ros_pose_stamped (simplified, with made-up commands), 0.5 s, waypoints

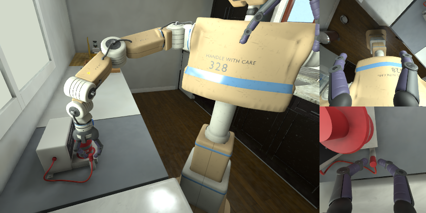R 444 -456 85, 0 0 -100, -59 81 0, 23, tips 0 -20 146, 0 20 146. L 275 72 579, 0 0 -100, 0 -100 0, 126, tips 0 75 146, 0 -74 147. Base. Camera 759 2 609, -79 -37 -48, -45 89 6
right_pose: {position: {x: 0.4443, y: -0.4564, z: 0.0850}, orientation: {x: -0.311, y: 0.950, z: -0.002, w: 0.000}}
right_gripper: {position: 0.0233}
right_thumb: {thumb_x: 0.0000, thumb_y: -0.0199, thumb_z: 0.1461}
right_index: {index_x: 0.0000, index_y: 0.0200, index_z: 0.1465}
left_pose: {position: {x: 0.2753, y: 0.0722, z: 0.5788}, orientation: {x: -1.000, y: 0.000, z: 0.001, w: 0.001}}
left_gripper: {position: 0.1261}
left_thumb: {thumb_x: 0.0000, thumb_y: 0.0746, thumb_z: 0.1460}
left_index: {index_x: 0.0000, index_y: -0.0740, index_z: 0.1466}
base: {forward: 0.0000, left: 0.0000, turn_left: 0.000}

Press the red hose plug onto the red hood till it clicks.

right_pose: {position: {x: 0.4442, y: -0.4564, z: 0.0851}, orientation: {x: -0.311, y: 0.950, z: -0.002, w: 0.000}}
right_gripper: {position: 0.0000}
right_thumb: {thumb_x: 0.0000, thumb_y: -0.0078, thumb_z: 0.1443}
right_index: {index_x: 0.0000, index_y: 0.0066, index_z: 0.1437}
left_pose: {position: {x: 0.2752, y: 0.0723, z: 0.5789}, orientation: {x: -1.000, y: 0.000, z: 0.002, w: 0.001}}
